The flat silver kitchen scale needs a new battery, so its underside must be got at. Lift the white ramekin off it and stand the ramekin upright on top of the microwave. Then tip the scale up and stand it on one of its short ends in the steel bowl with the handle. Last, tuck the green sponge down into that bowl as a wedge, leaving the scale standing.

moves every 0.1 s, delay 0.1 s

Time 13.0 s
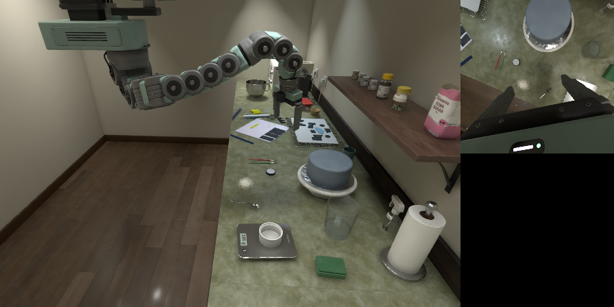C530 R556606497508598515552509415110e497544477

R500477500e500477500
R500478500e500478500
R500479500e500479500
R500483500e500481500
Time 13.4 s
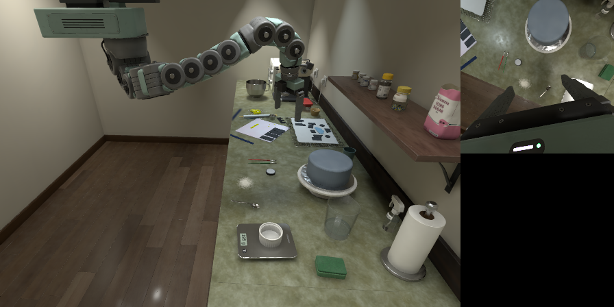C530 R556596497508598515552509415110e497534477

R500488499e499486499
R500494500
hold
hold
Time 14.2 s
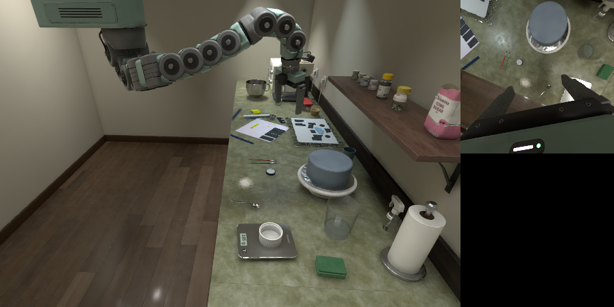C530 R557592497510598516552509415110e497532476

R521506500506502489500
R527507500508503486500
R528510497509504485500
R528512492509506484500
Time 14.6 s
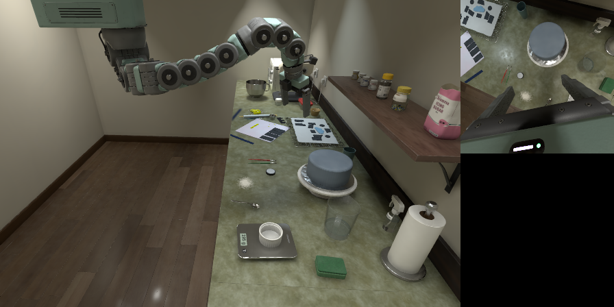C530 R568596496530592527549509413110e494542472

R525513488509508483500
R522513485509509484500
R514512485506508488500
R509510487504507491500e485527500
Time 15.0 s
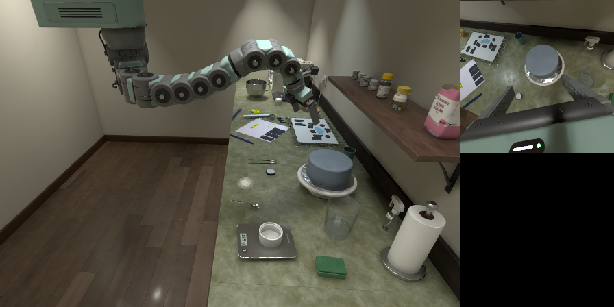C530 R576601491548582531542510410110e488557468

R507509488503506493500e492533510
R506509488503506494500e496535515
R505512486503507494500e496535518
R503516481503508494500e496537522
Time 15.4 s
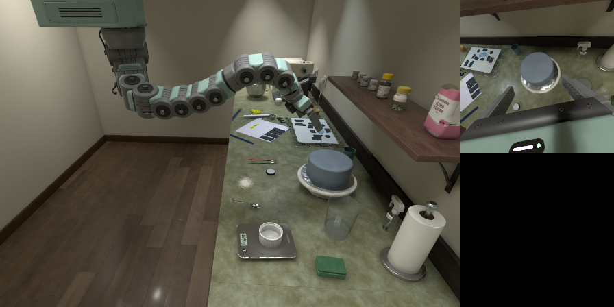C530 R578605486558576530534510407110e485570473

R501520479503509494500e497539527
R500523475503511494500e497540527
R496529470502513494500e497544526
R491535466501515495500
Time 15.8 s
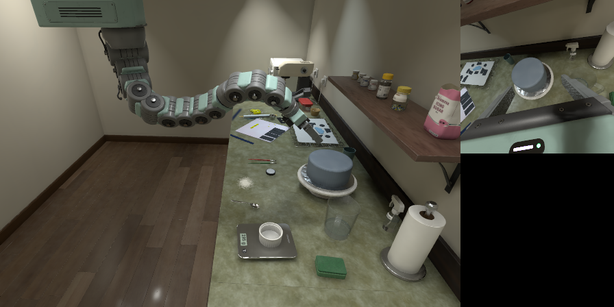C530 R578615475569569524521513403110e484587483

R486539464500516496500
R483539464500515497500
R479540466499514498500
R476539467499514499500
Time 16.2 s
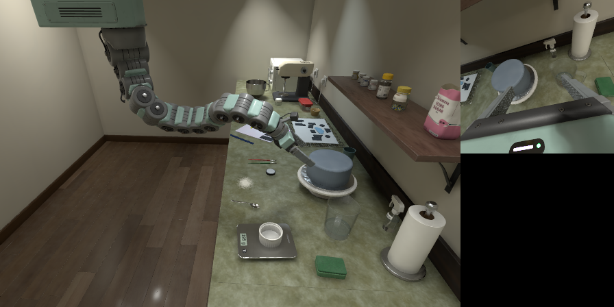C530 R569633458576565507497513401110e478603489

R474538470498514500500
R471537470498514500500
R469537472498513501500
R468537473497512502500
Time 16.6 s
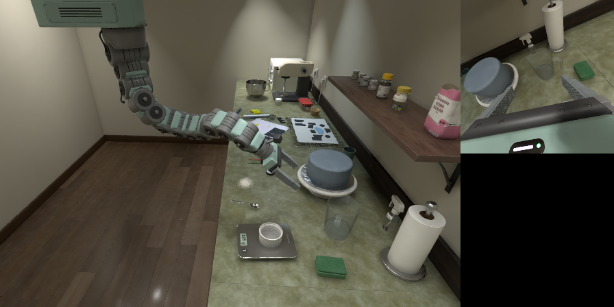C530 R558648447575566493481512403110e470615495

R467538475496512503500
R466540477497511504500
R467539478497510503500
R468540480496510504500
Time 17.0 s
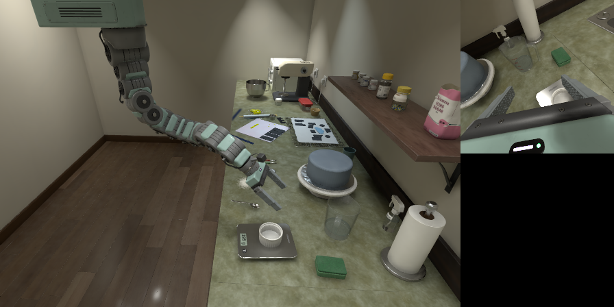C530 R543664437570568479465507407110e462624498

R469540482496509504500
R472536483497508503500
R477529487498506503500
R485517490498504502500
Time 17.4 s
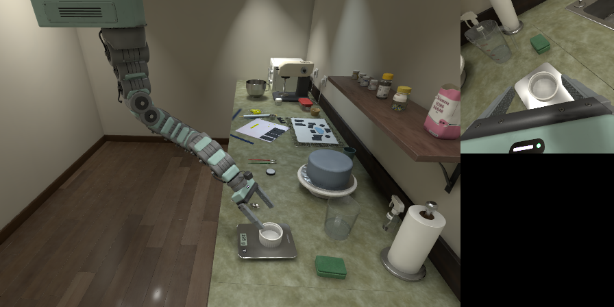C530 R531679430564570469455501411110e456632501

R493508496499502501500
R497503499
hold
hold
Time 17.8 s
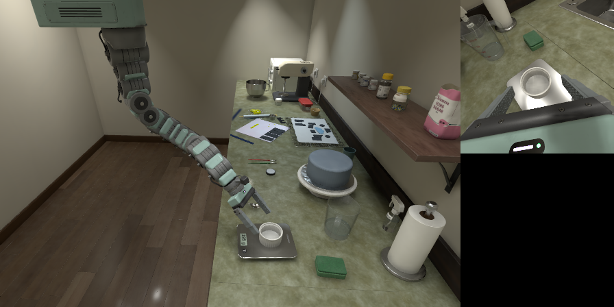C530 R529682429563571467453500412110e455633501

R506508499500501500500
R512516497
R516521495
R517523493
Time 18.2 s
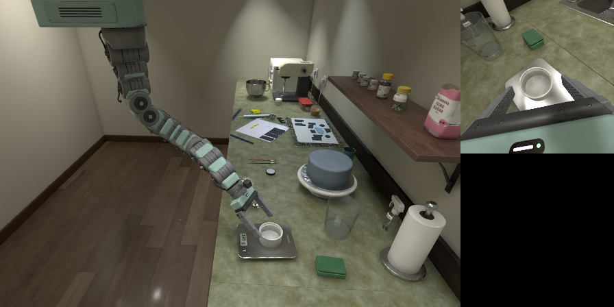C530 R534688428562571466452500412110e456635498

R517521492
R514518492500500500500
R511514494
R509511496
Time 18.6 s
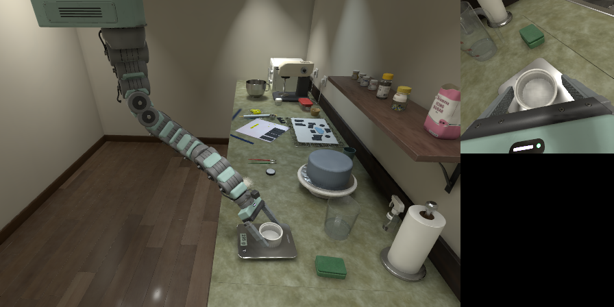C530 R540696424562571466452500412110e458637491

R505505497
R502502499
hold
hold
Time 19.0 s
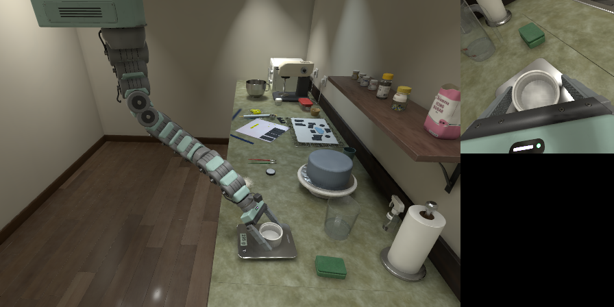C530 R541697424562571466452500412110e458637489

hold
hold
R500500500500500500464
hold
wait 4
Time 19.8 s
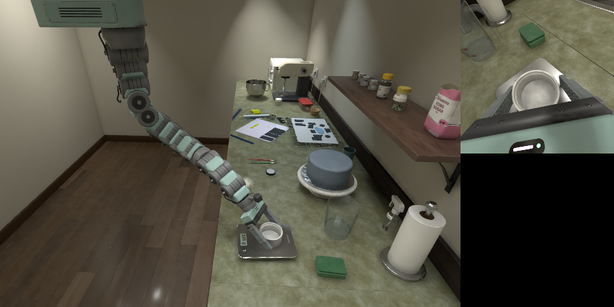C530 R541697424562571466452500412090e458637489

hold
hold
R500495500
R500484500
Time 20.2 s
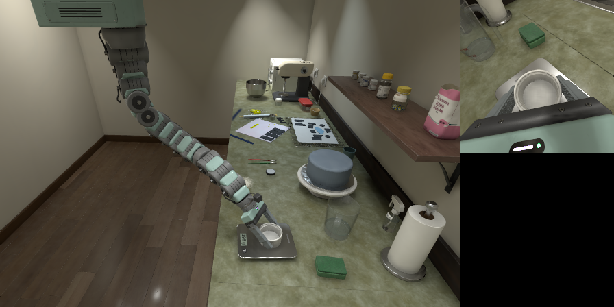C530 R541697424562571466452500412089e459637490

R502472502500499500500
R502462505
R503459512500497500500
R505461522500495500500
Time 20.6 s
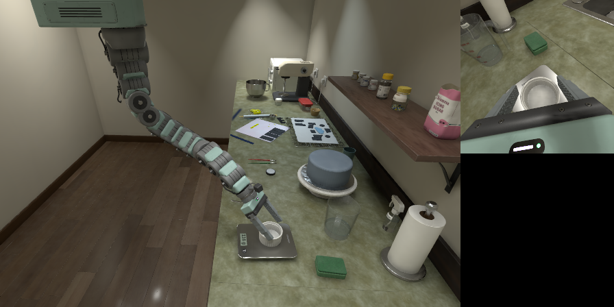C530 R542680428563571469456500410091e461631494

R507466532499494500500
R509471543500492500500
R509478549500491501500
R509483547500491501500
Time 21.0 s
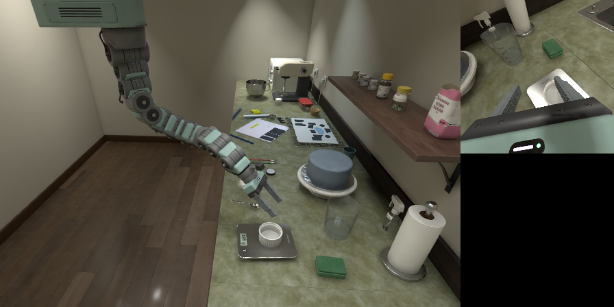C530 R544670444566571475465500406074e463625506

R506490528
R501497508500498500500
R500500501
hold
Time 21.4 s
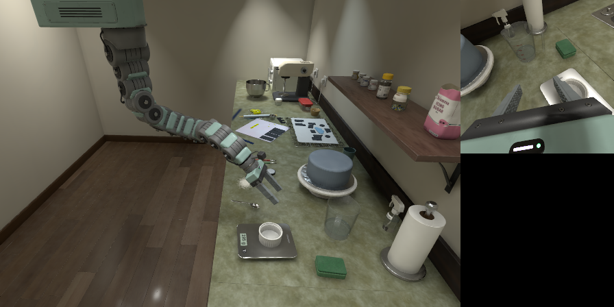C530 R546667451567571478469499405074e463624511

R498502497500501500536
R494506489500503500500
R488511481500504500500
R483516472500506500500
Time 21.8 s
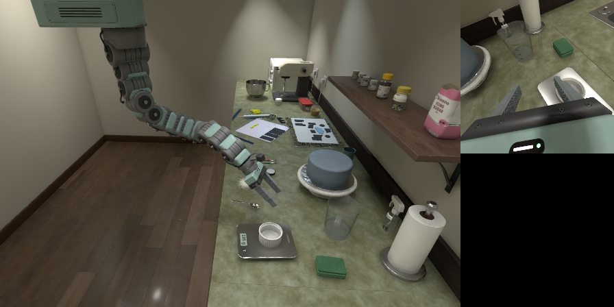C530 R543670446567571476466500406087e462625509

R479520466500508500500
R479521463500509500500
R483523466500508500500
R492525475500505500500
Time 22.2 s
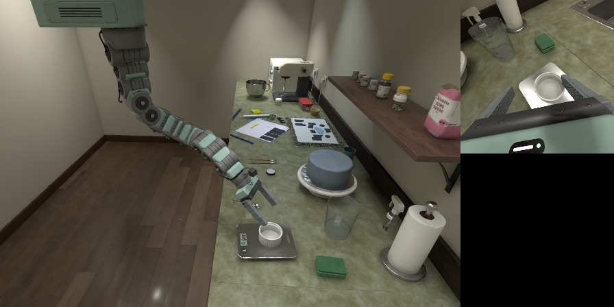C530 R535679432563571468455500411110e459630502

R501526483500503500500
R508525488
R511524493
R511520495
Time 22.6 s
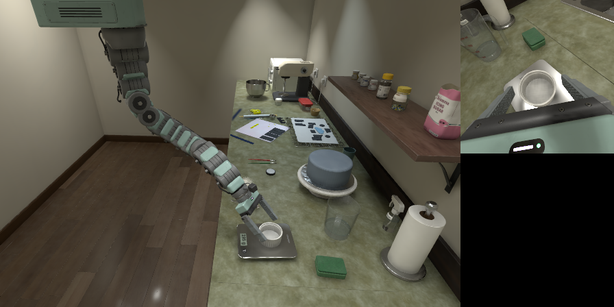C530 R538692426562571467453500412110e458635495

R510517496
R509513496
R507509497
hold
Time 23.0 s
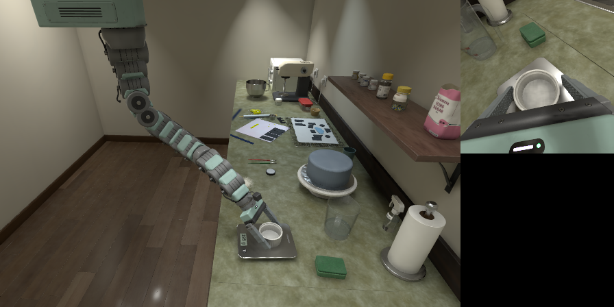C530 R541697424562571467453500412110e459636490

hold
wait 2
R501500501500500500460
hold
R500500500
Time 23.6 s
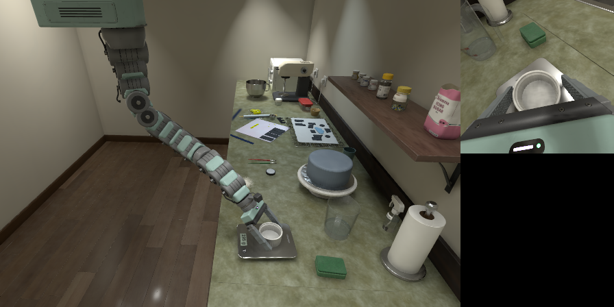C530 R542697424562571467453500412110e459637490

hold
hold
hold
hold
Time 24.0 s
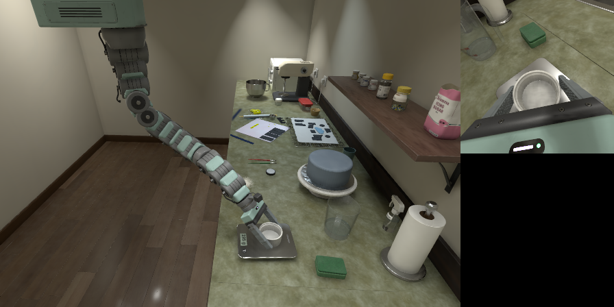C530 R541697424562571467453500412090e459637490

hold
hold
hold
R500490500
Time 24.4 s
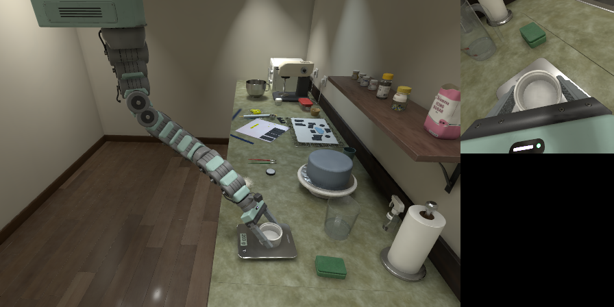C530 R541697424562571467453500412089e459637490

R500478501
R502467503500499499500
R502462506
R503461513500497500500
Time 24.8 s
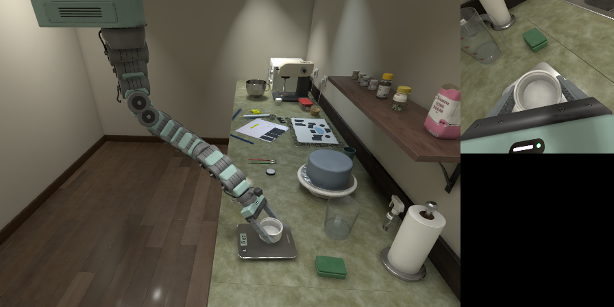C530 R541685426563570468454501411089e461632494

R505463523500495500500
R507469534499493500500
R509474545499492500500
R510478550500491500500
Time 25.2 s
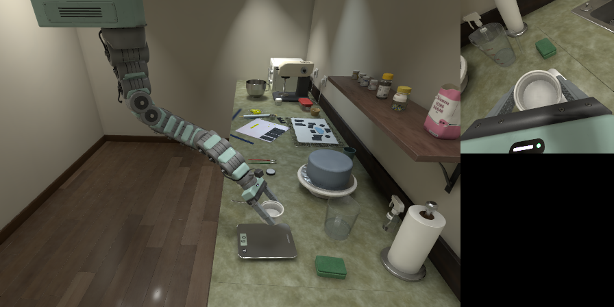C530 R544671440566570473462500407089e463625504

R509481552500490500500
R509480551500490500500
R509482553500490501500e500492527
R510480553500489500500e499491526
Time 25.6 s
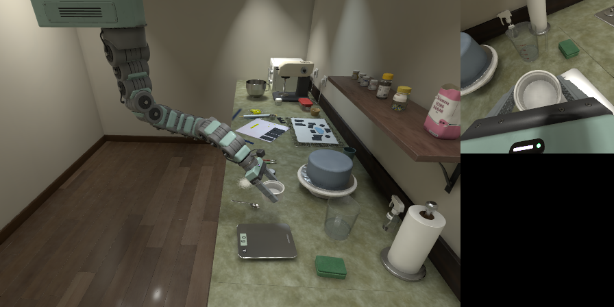C530 R547664459569570482475500403089e463620518

R510480552500489500500
R510481553500490500500
R509481553500490500500
R509481553500490500500e499491523
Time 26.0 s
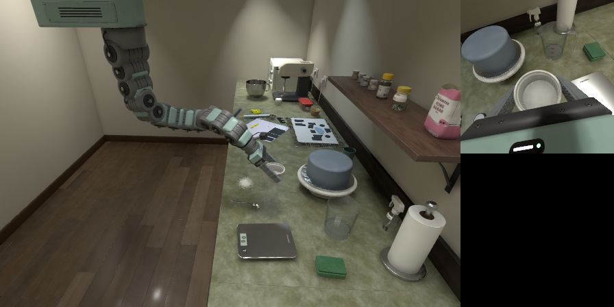C530 R550656481571570492489500401089e463615529

R509481553500489500500e499496518
R509480553500489500500e500498516
R509479553501490499500
R509479553501490500500
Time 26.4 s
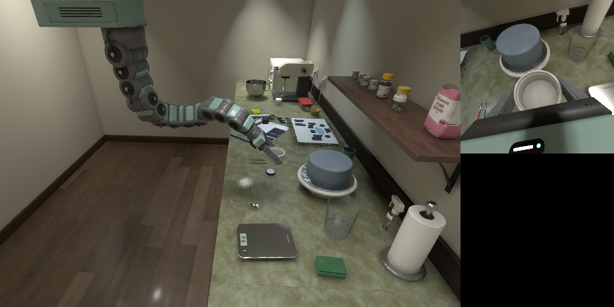C530 R554648504571571502504499400089e462613537

R508481553500489500500
R508480552500489500500
R508480552500490499500
R508479552500490499500
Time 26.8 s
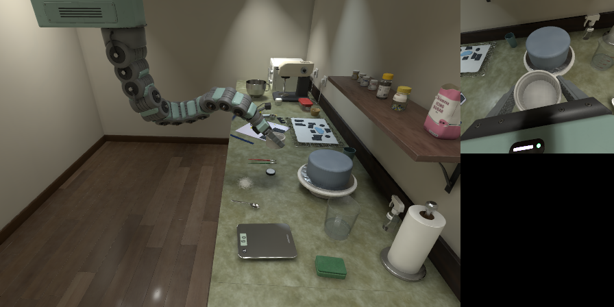C530 R557640526570571513519500402089e464607546

R507481552501490500500
R507480552501489500500
R507480552500489500500
R506481550500490500500
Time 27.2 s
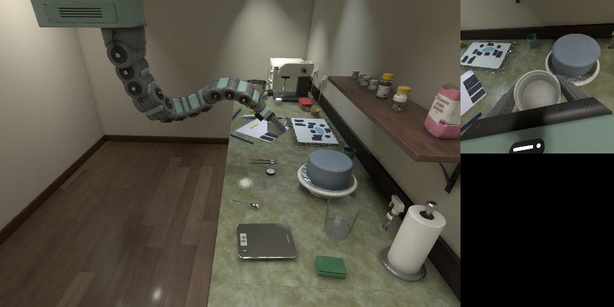C530 R560631548567570524534500406089e466600553

R506483545501491500500
R505486534501493500500
R503490523500495500500e505498502
R501495511e504503499
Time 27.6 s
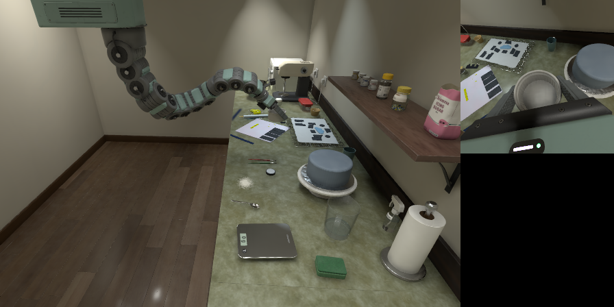C530 R563625566563571531544500410089e469596557

hold
R501500500501500499500
hold
R500500499500500500500
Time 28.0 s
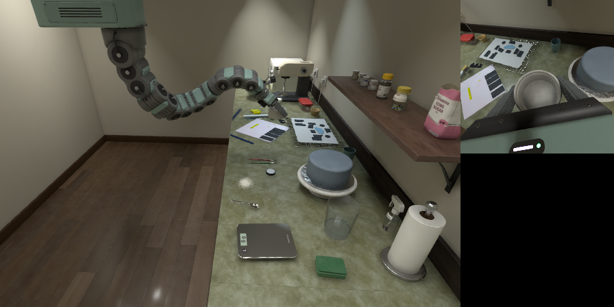C530 R563624567563570532545500411089e469597556

R500499500
B500502500
B500505500
B500508500
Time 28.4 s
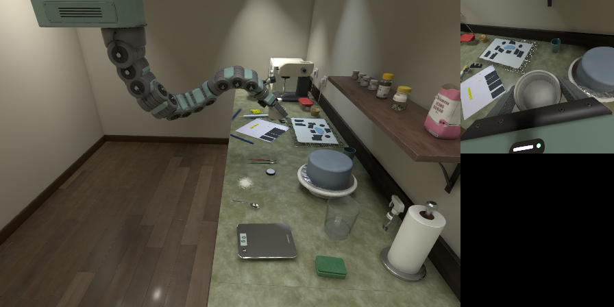C530 R563624568563570532545500411089e469597557

B500512500
B499516500
B499519500
B500522500
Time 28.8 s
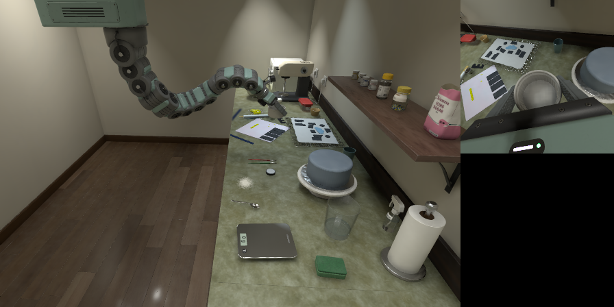C530 R563624574563570532545500411089e469597564

B500525500
B499528500
B499532500
B499535500
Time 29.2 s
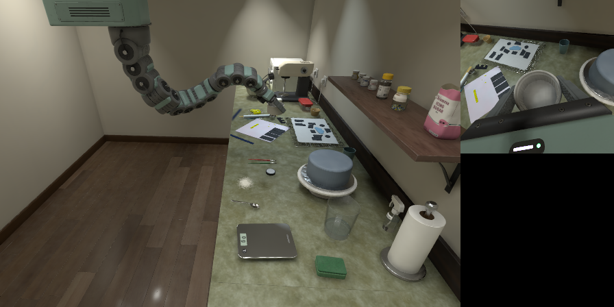C530 R563624586563570532545500411089e469597577

B499538499
B499540499
B499543500
B499546500
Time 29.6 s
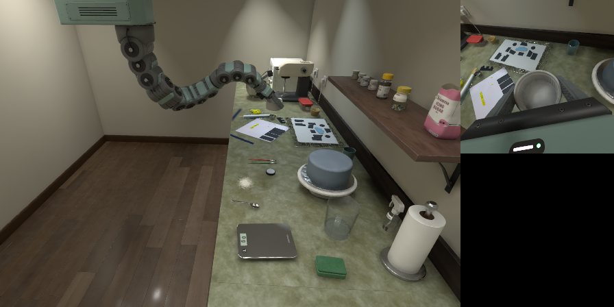C530 R564624603563570532545500411089e470597594

B499549500
B499552500
B499554500
B499556500
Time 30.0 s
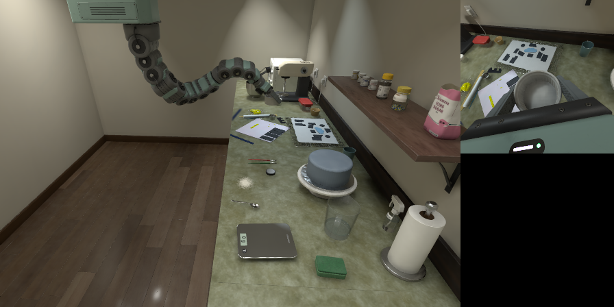C530 R564624625563570532545500411089e470597617

B498559500
B498561499
B499562499
B499564500
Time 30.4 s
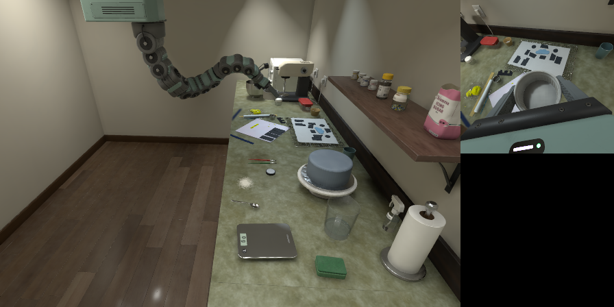C530 R565624652563570532545500411089e471597644

B498566500
B498568500
B498569500
B498570500
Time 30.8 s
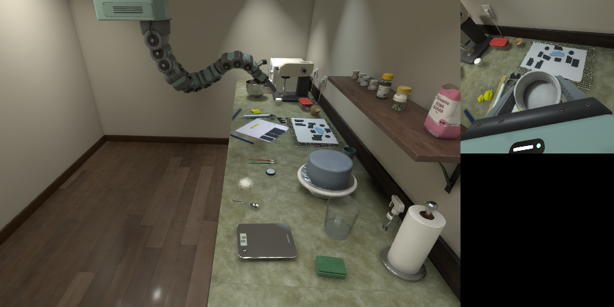C530 R566624686563570532545500411089e472597675

B499571499
B499572499
B498573500
B498573500
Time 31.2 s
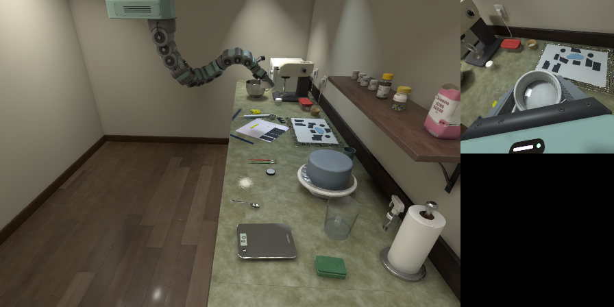C530 R567624718563570532545500411089e473597707

B498574500
B498574500
B498574500
B499574499
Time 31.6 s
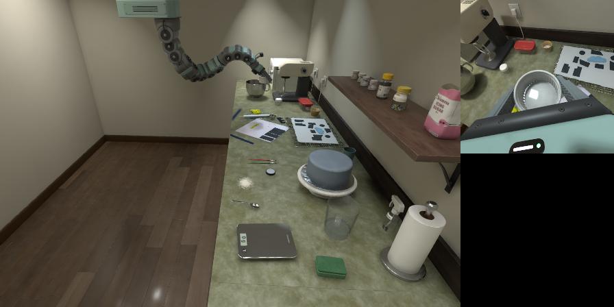C530 R568624751563570532545500411089e474597740

B499574499
B498574500
B498573500
B498573500
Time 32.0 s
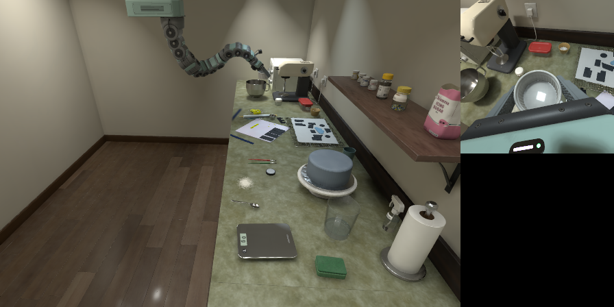C530 R569624780563570532545500411089e475597773

B498572500
B498571499
B499569499
B499568500
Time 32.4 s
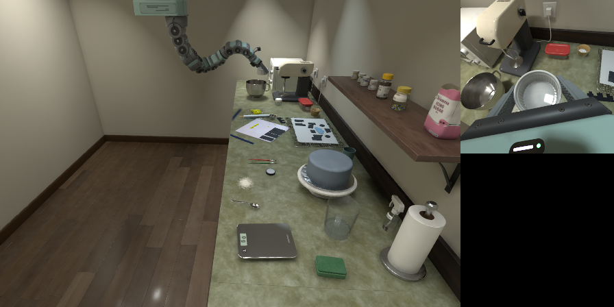C530 R570624812564570532545500411089e476597805

B498567500
B498565500
B499563500
B499561500
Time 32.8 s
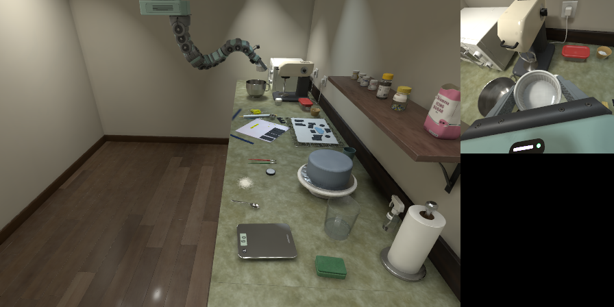C530 R571624841564570532545500411089e477597834

B498560499
B498558499
B499555500
B499552500
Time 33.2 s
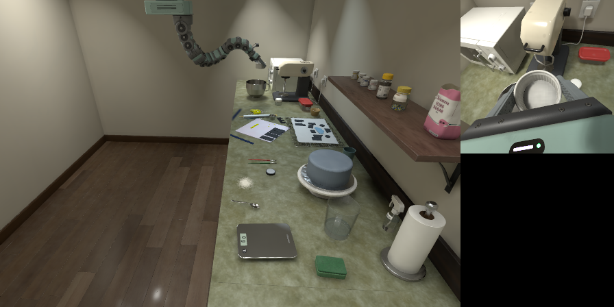C530 R572624868564570532545500410089e478597860

B499550500
B499548500
B499545500
B499542500
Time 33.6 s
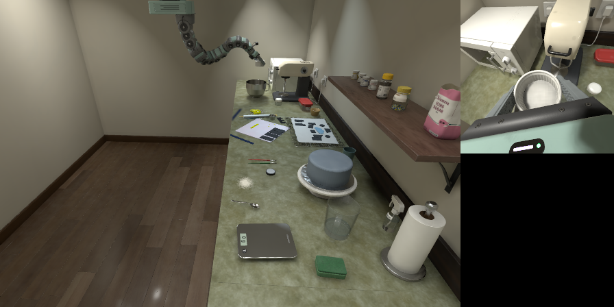C530 R573624890564570532545500411089e478597882

B499540500
B499537500
B499533499
B499530499
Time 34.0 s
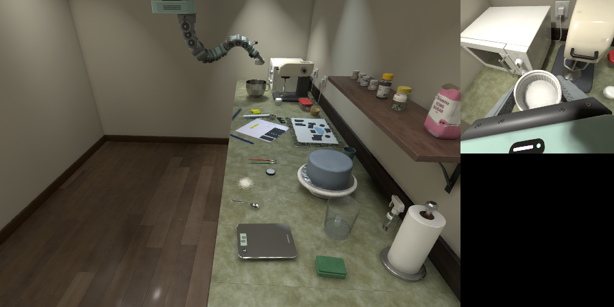C530 R573624909564570531544500410089e479597898

B499527500
B500524500
B500520500
B500517500
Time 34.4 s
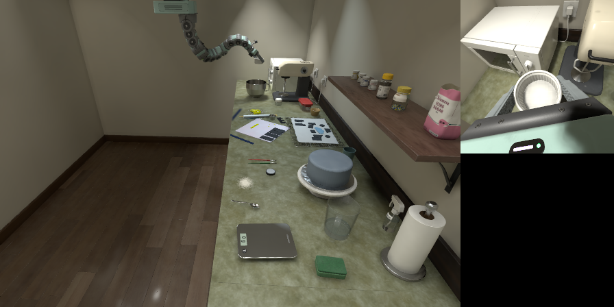C530 R574624918564570531544500410089e479597909

B499513500
B499510500
B500507500
hold
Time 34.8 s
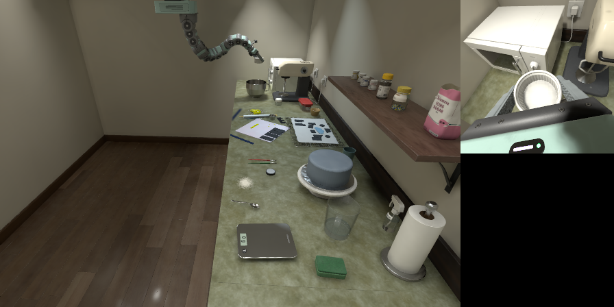C530 R574624924564570531544500410089e480597914

hold
hold
B503502500
B510505500
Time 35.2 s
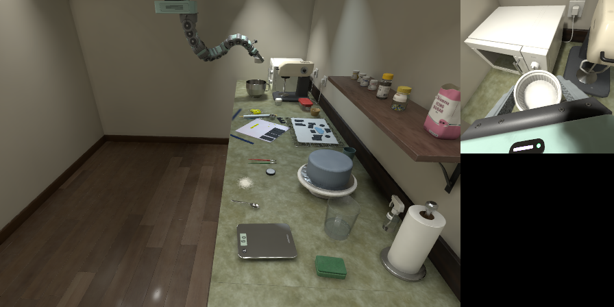C530 R574624924564570531544500410089e480597914

B519509500
B528514500
B537518500
B544521499
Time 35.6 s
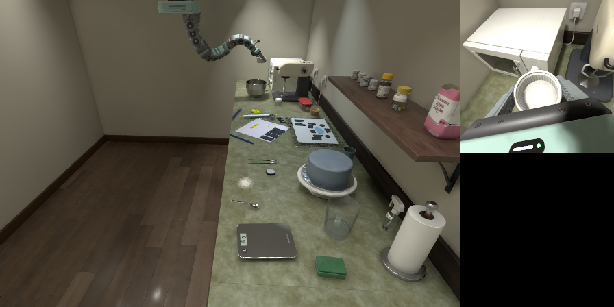C530 R584625928564570531544500410089e492597919

B550524499
B554526500
B557528500
B559528499
